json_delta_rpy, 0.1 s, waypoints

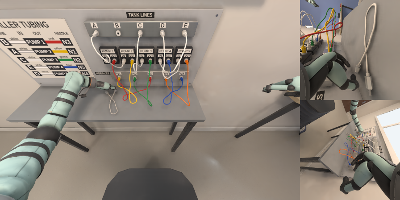R 363 -405 1132, 46 -12 -88, 26 97 1, 26, tips 13 13 91, 13 66 91, 5 37 62. L 627 261 896, 54 -12 -83, 5 99 -10, 16, tips 14 -19 90, 14 -57 92, 5 -37 62. Base. Head 0 43. Camera 139 -1 1367, 64 0 -77, 0 -100 0

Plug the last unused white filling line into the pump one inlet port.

{"right": {"position": {"x": -0.3, "y": 0.2, "z": 0.0}, "thumb": {"thumb_x": 0.4, "thumb_y": -0.7, "thumb_z": 0.8}, "middle": {"middle_x": 0.0, "middle_y": 0.1, "middle_z": -0.1}}, "left": {"position": {"x": 2.0, "y": -12.0, "z": -4.0}, "rotation": {"roll": -2.8, "pitch": -0.1, "yaw": -5.0}, "grip": 0.17, "thumb": {"thumb_x": 0.1, "thumb_y": -2.6, "thumb_z": -0.5}, "index": {"index_x": 0.5, "index_y": 3.5, "index_z": -1.5}, "middle": {"middle_x": -0.2, "middle_y": 0.0, "middle_z": -0.8}}, "base": {"forward": -0.1, "left": 0.5, "turn_left": 0.0}, "head": {"pan": 0.1, "tilt": -0.2}}
